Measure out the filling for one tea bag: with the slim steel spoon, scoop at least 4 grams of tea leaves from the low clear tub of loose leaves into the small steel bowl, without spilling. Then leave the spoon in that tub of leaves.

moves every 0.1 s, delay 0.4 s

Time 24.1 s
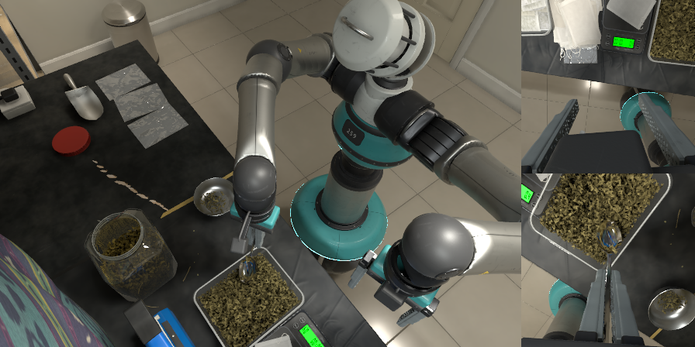C556 R497677325499600498407500537006e502617394 L547651290499600500423499564080e607620307

R495511489494500503500
R495509488492500503500
R495508487491500504500
R494507487491500504500
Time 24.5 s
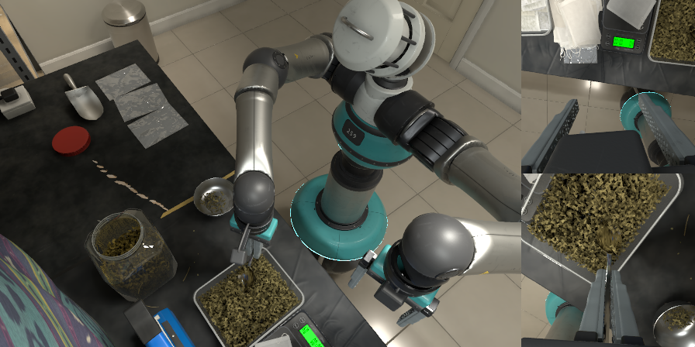C556 R496686322498600495407500537006e500620393 L547651290499600500423499564080e607620307

R494505487491500504500
R494504488492500503500e500496503
R495502490492500503500
R499501493492500504500
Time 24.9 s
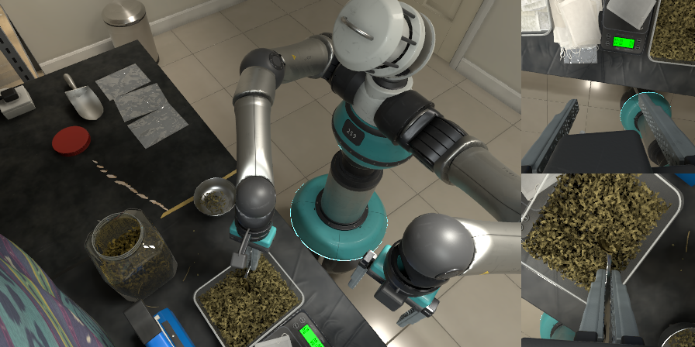C556 R494690318495599486407500537006e499621394 L547651290499600500423499564080e607620307

R502500496491500504500
R503496498491500504500
R503494499491500504500
R504494498491500504500
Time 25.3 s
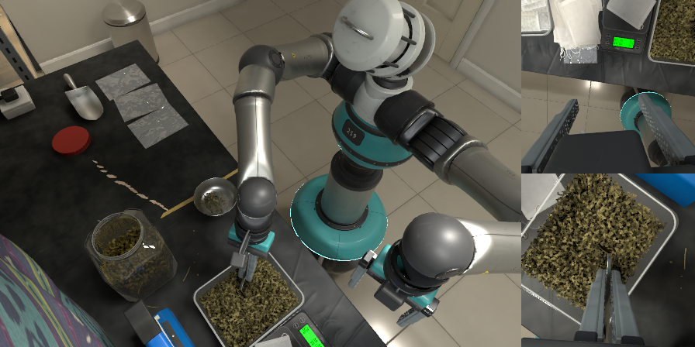C556 R492692313490596474407500537006e498620395 L547651290499600500423499564080e607620307

R505495499491500503500
R507495500492500503500
R508495502492500503500e509485506
R509496503492500504500e509486506
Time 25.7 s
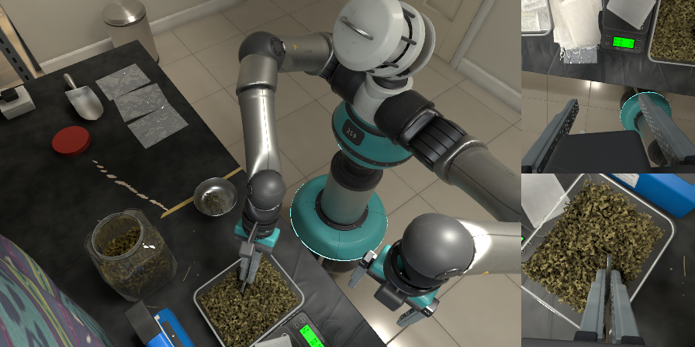C556 R493692311484590460407500537006e499614399 L547651290499600500423499564080e607620307

R508496505491500504500e510486507
R508496507490500504500e509487508
R508496509489500504500e500492510
R509497506490500504500e491500508
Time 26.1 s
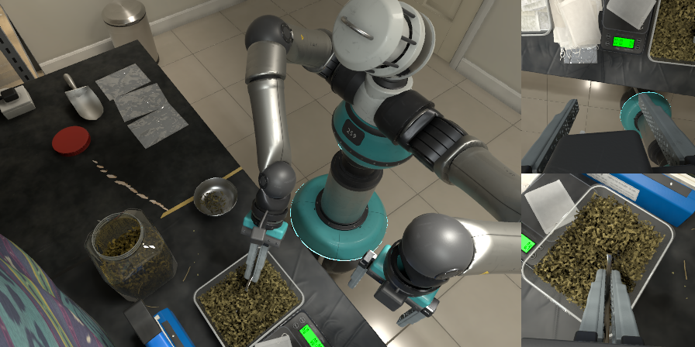C556 R495689311480583449407500537006e502607401 L547651290499600500423499564080e607620306

R509497502492500503500e488505505
R500498502
R491498504
R497497501502500499500e498499504
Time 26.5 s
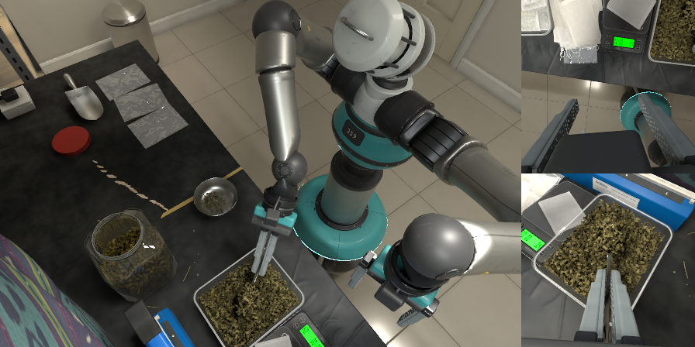C556 R499688315475574437407500537006e505602405 L548651290499600500423499564080e607620307

R508496497504500498500e504498498
R503496499504500499500e502499500
R492498504e491503507
R493500503e489506506
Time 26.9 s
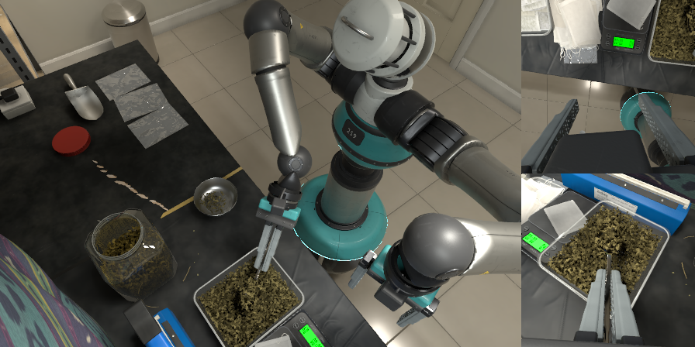C556 R500687316473569432407500537006e500604407 L547651290499600500423499564080e607620307

R502500499e493505501
R505500498
hold
hold
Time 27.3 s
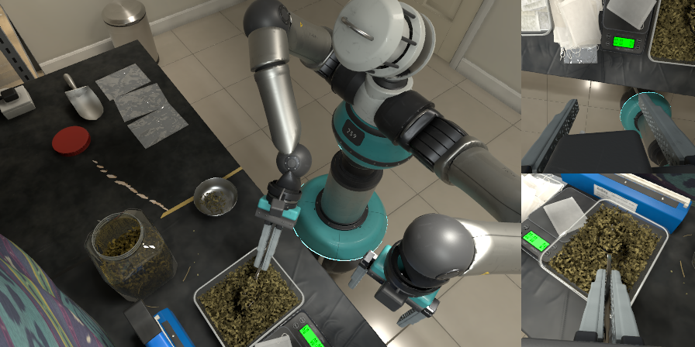C556 R499686316474572436407500537006e500604408 L547651290499600500423499564080e607620307

hold
hold
R499501501498500499500
R498501503496499499500
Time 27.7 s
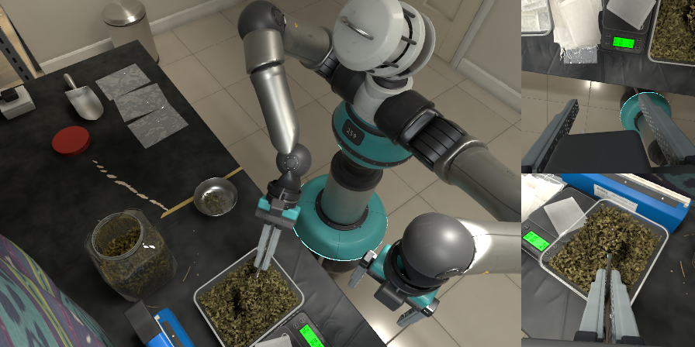C556 R500686316474572436407500537006e498605408 L547651290499600500423499564080e607620307

R496500510496498499500
R493499518498497499500
R488498528500496500500e488495530
R484497538501495500500e485496541
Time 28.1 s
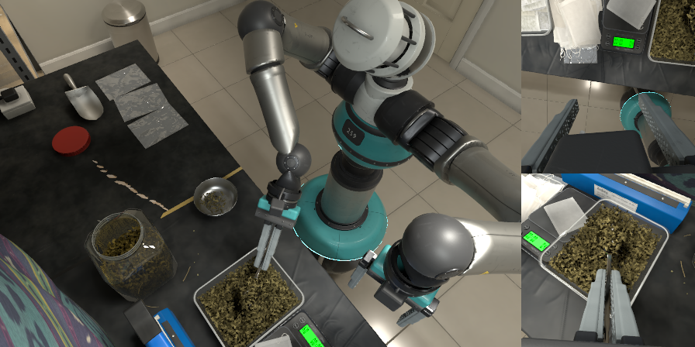C556 R500686316475572435407501537006e497605409 L547651290499600500423499564080e607620307

R482496547502493501500e476506556
R478496554503492501500e473517568
R475498559505491501500e478524576
R475499561505490501500e486531579
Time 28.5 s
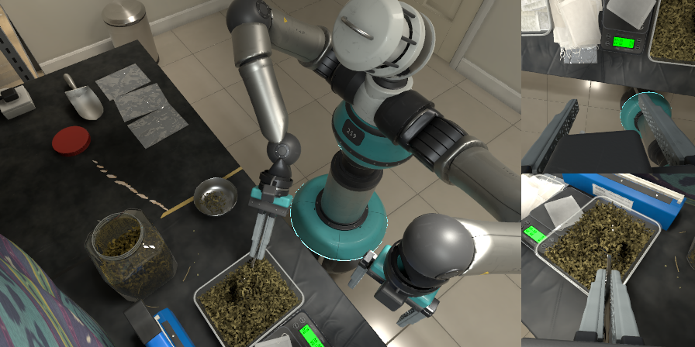C556 R496686323478570432406503533006e491606417 L547651290499600500423499564080e607620307

R476501559504491501500e493540577
R477502557504491501500e500547571
R479503550504492501500e507541557
R483504542503493500500e511534544
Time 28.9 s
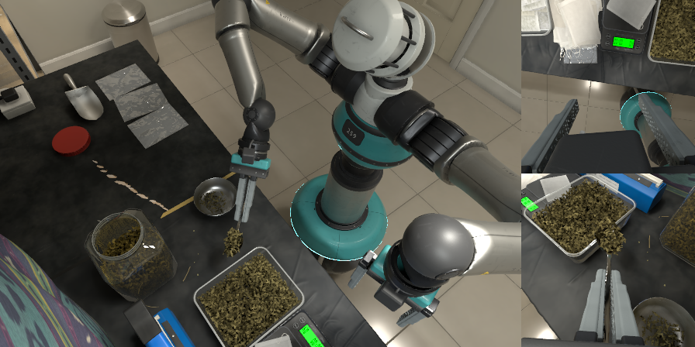C556 R487684345485572432402501522006e480612445 L547651290499600500423499564080e607620307

R487504532501495500500e511528532
R491504523500496499500
R494504513498498499500
R496503506497499499500
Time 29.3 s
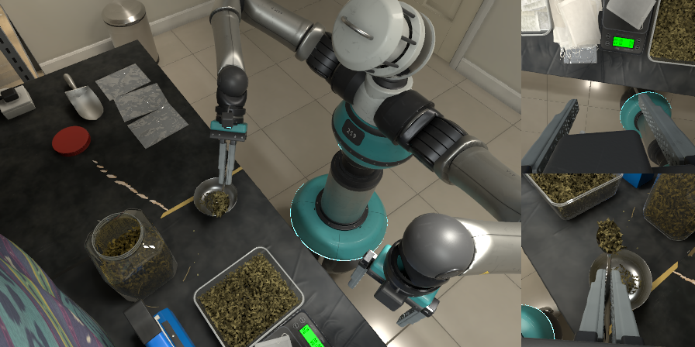C556 R477684369493575434400498509006e479629475 L547650290499600500423499564080e607620306

R499502503498500499500
hold
hold
hold
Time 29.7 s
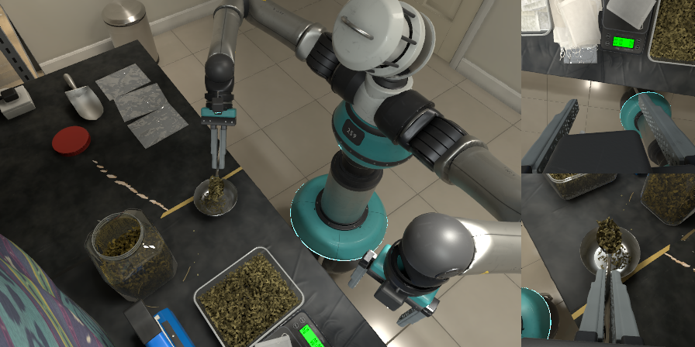C556 R472686379497574433400499503006e483639486 L547651290499600500423499564080e607620306

hold
hold
R500500500503500496500
R501501500507500491500
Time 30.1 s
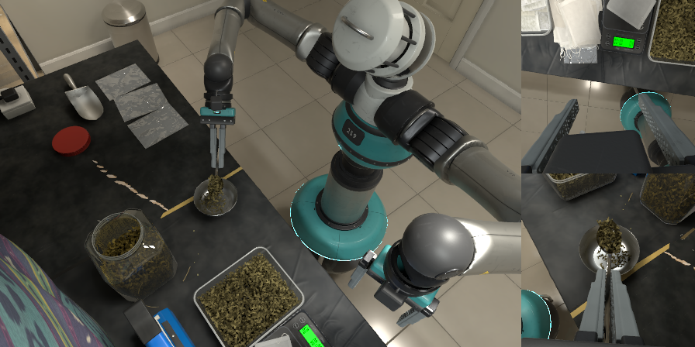C556 R472687380498573432400500503006e484640487 L547651290499600500423499564080e607620306

R502502500511501485500
R503501500515503480500
R503500499517505476500
R504499498517506474500
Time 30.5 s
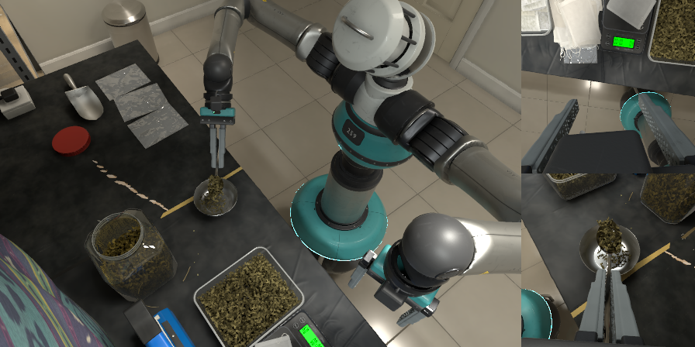C556 R472687380500574433400502503006e483640486 L547651290499600500423499564080e607620307

R504497498517508470500
R504495498518510466500e487494458
R503494497518513464500
R502493497517515465500
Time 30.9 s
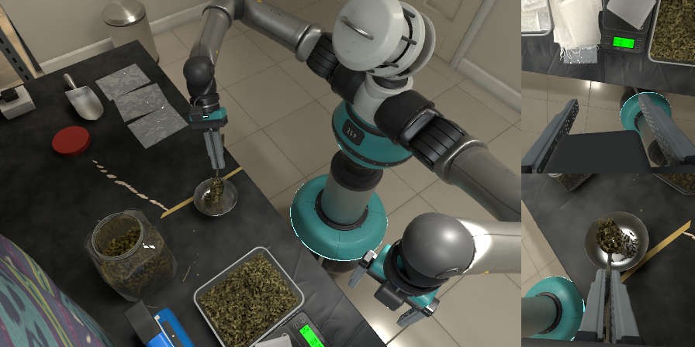C556 R473687380519584450405528510006e478633475 L547651290499600500423499564080e607620307

R501494497515517466500
R500494497513519468500
R500495498511520471500
R499496499510519474500
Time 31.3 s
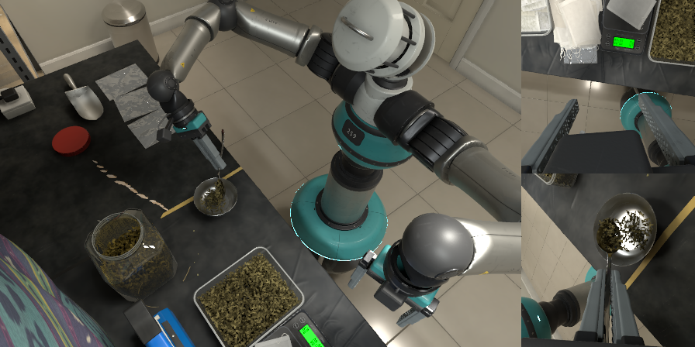C556 R474685379553578468430562535006e473631458 L547651290499600500423499564080e607620307

R499497499508515480500
R499498499505510487500
R500498500502505494500
R500497501499500500500
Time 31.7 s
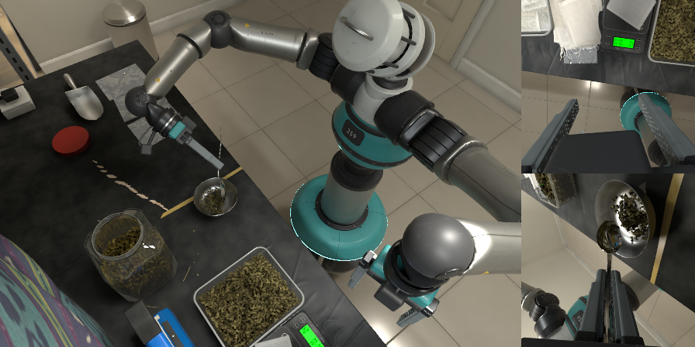C556 R475683378575557466471574561006e470638451 L547651290499600500423499564080e607620307

R499495502494494507500
R498494503489488515500e501490496
R497493504484483524500
R496492504481480532500
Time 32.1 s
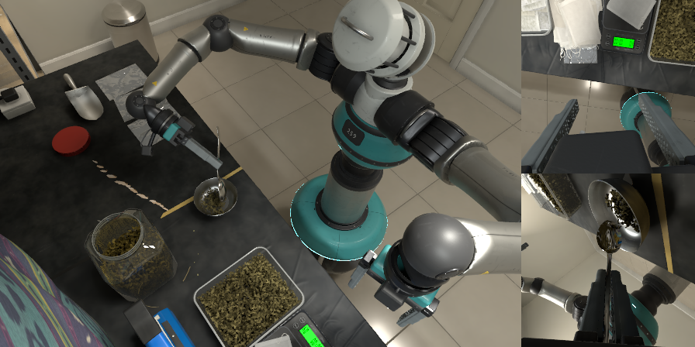C556 R474681377580541456504570571006e470641453 L547651290499600500423499564080e607620307

R497493501482481536500
R500494494485484538500
R511495475489488541500e511471511
R523495455491492543500
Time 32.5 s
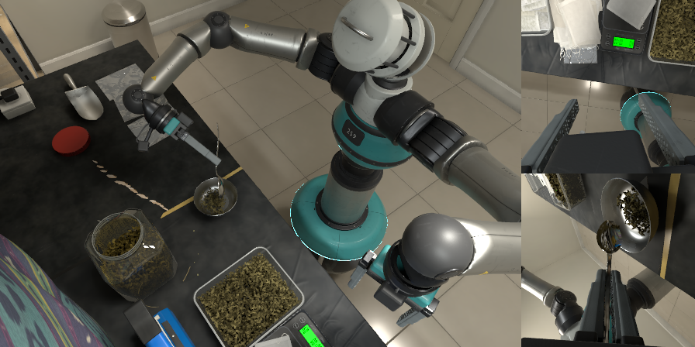C556 R473679379577550461478578558006e471638453 L547651290499600500423499564080e607620307

R532495442495496540500
R534496437499500533500
R532496438506503523500
R529495441512505514500e532465416
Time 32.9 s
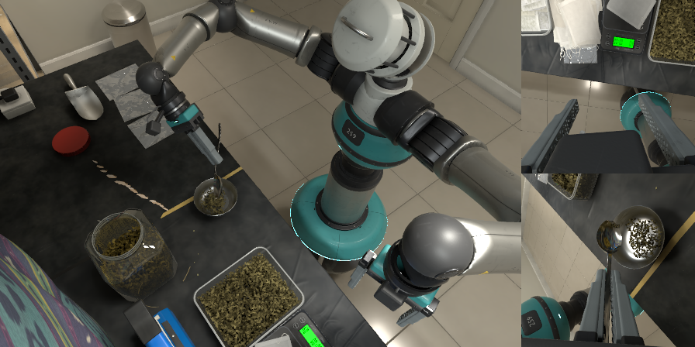C556 R473677377555574462432566531006e474629459 L547651290499600500423499564080e607620307

R522495448516506507500
R517496457516505503500
R514496463516504501500
R512496468514503500500
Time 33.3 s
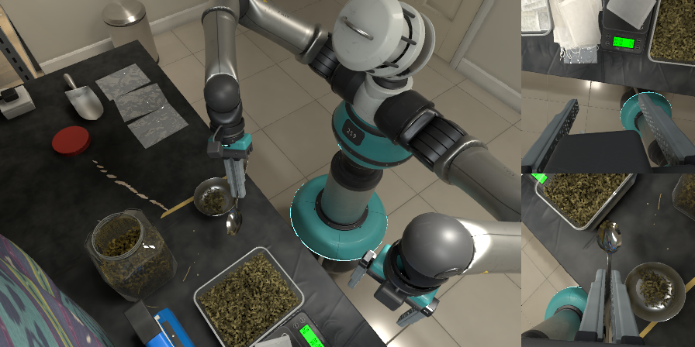C556 R489675350508592462405519525006e481611440 L547651290499600500423499564080e607620307

R510496473512502499500
R506497481508502499500
R503499490504501500500
hold
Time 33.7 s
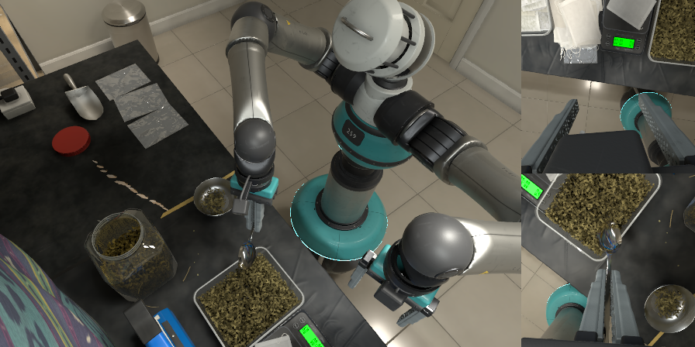C556 R497673331499599485406504534006e496608407 L547651290499600500423499564080e607620307

hold
hold
R500499500
hold
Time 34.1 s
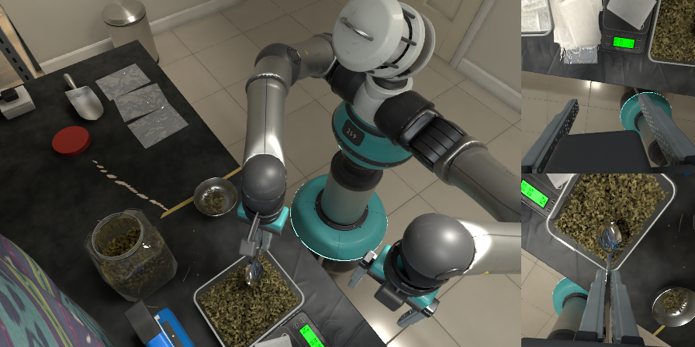C556 R500672322499600499407500537006e507616391 L548651290499600500423499564080e607620307

hold
R500505499
R499510498
R499515498
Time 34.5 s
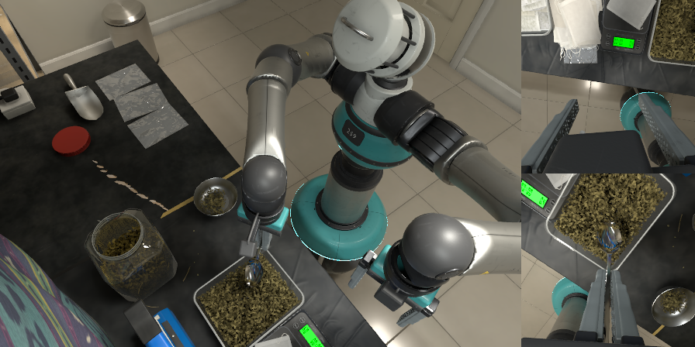C556 R500672322499600498407500536006e507616391 L547651290499600500423499564080e607620307

R499518497
R498520496499501500500
R497522495
R497521493498500501500
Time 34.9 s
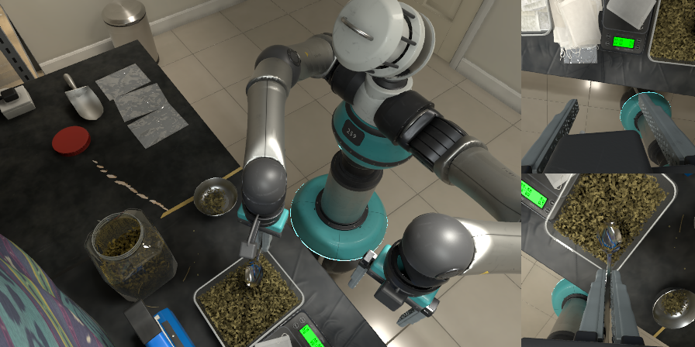C556 R500674322499600498407500537006e506617390 L547651290499600500423499564080e607620307

R497518492497499501500
R496514491495500502500
R495510489493500503500
R495509488491500504500
